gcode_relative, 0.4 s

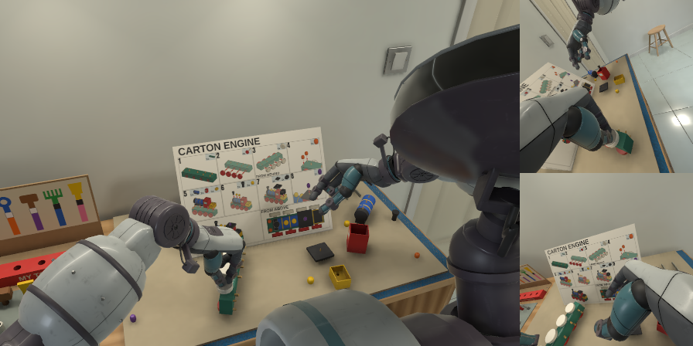R 627 -83 208, -4 75 -66, 97 -14 -22, 34, tips 22 20 154, 21 95 155, 9 55 92. L 547 183 113, 2 -2 -100, -35 94 -2, 0, tips 21 -51 153, 25 -67 155, 8 -54 85. Base. Camera -66 326 822, 78 -28 -56, -33 -94 2

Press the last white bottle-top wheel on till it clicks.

T2 G91 G1 X-0.1 Y-0.4 Z-11.3 A0.0 B0.0 C0.0 S0.2
T2 M100 (thumb) 1.2 -17.8 -7.4
T2 M100 (index) 2.5 17.6 -7.0
T2 M100 (middle) 0.0 0.2 -0.3
